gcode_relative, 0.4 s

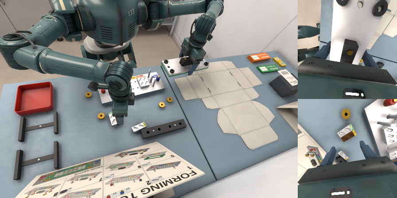R 521 -142 932, 0 2 -100, -92 39 1, 75. L 411 232 959, 0 1 -100, 100 -6 0, 88. Base. Camera 769 -238 1440, -43 36 -83, 45 88 16

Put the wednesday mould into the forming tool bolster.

T1 G91 G1 X45.8 Y40.5 Z-8.6 A-0.5 B0.7 C-40.0 S78.6
T2 G91 G1 X0.0 Y0.0 Z0.0 A0.0 B0.0 C0.0 S73.5
